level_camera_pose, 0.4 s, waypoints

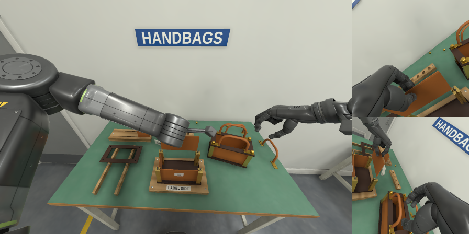R 328 307 309, -12 98 13, -66 -18 73, 31, tips 15 23 125, 24 70 126, 6 69 125, -10 40 66, -21 39 59. L 15 382 345, 1 99 15, -5 15 -99, 0, tips 15 -41 123, 24 -52 125, 6 -52 125, -10 -43 56, -22 -41 51. Base. Camera 1408, 0 61 79, 100 0 0
R582577327488598513434482573031t500500500i500500500m500500500r500500500l500500500 L504595336501599515495515401000t500500500i500500500m500500500r500500500l500500500 B500500500

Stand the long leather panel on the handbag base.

Ri499500500 L504599336502599515496515401000t509455468i493525485m498524483r500501500l501501501
